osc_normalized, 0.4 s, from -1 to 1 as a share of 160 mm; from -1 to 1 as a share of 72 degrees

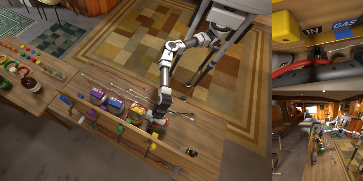R 1001 -127 267, 58 -1 -82, 1 -100 2, 18. Base. Camera 1206 -157 1085, -44 -17 -88, -46 89 5

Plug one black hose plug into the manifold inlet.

[-0.011, -0.003, 0.033, 0.000, 0.000, 0.000, 0.49, -0.002, 0.000, 0.000]
